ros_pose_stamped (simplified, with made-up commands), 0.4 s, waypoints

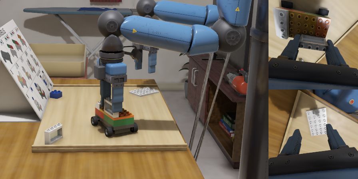R 273 -220 104, 0 0 -100, -60 80 0, 62. L 412 214 100, -1 0 -100, -40 91 0, 62. Base. Camera 450 1410 482, -8 -96 -27, -100 8 2
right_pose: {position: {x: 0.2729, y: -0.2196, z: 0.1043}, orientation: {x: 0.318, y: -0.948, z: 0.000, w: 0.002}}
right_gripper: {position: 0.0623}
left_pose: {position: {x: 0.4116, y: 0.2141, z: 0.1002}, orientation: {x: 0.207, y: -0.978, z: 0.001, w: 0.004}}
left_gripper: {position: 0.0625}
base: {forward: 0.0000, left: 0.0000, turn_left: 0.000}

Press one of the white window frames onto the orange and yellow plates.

right_pose: {position: {x: 0.2732, y: -0.2194, z: 0.1041}, orientation: {x: 0.318, y: -0.948, z: 0.000, w: 0.002}}
left_pose: {position: {x: 0.4100, y: 0.2143, z: 0.0888}, orientation: {x: 0.207, y: -0.978, z: -0.002, w: 0.006}}
left_gripper: {position: 0.0509}
base: {forward: -0.0001, left: 0.0000, turn_left: 0.000}
